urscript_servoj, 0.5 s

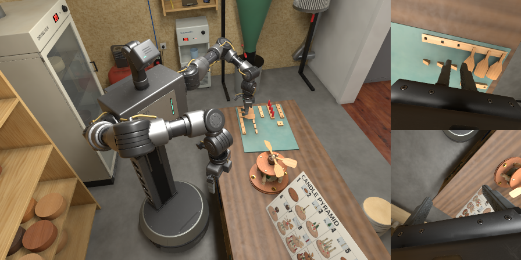R joints 124 4 -110 89 -73 34 160, 520 -45 422, 0 0 -100, -26 97 0, 110. L joints 93 108 -120 110 -65 -10 134, 193 626 125, 0 0 -100, -68 73 0, 21. Torso joints 837. Base. Camera 867 -446 1219, -53 47 -71, 72 69 -8
servoj([2.1602, 0.0632, -1.9267, 1.5526, -1.2679, 0.5943, 2.7862]) # right
rq_move(0) # right
servoj([1.6274, 1.8808, -2.0904, 1.9256, -1.1338, -0.1697, 2.3360]) # left
rq_move(207) # left
set_torso([0.837])
set_base([0.000, 0.000, 0.0000])

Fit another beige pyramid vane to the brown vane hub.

servoj([2.1614, 0.0637, -1.9267, 1.5526, -1.2686, 0.5954, 2.7853]) # right
servoj([1.6254, 1.9279, -2.2624, 1.7860, -0.9448, -0.1445, 2.1678]) # left
set_torso([0.836])
set_base([0.000, 0.000, 0.0002])
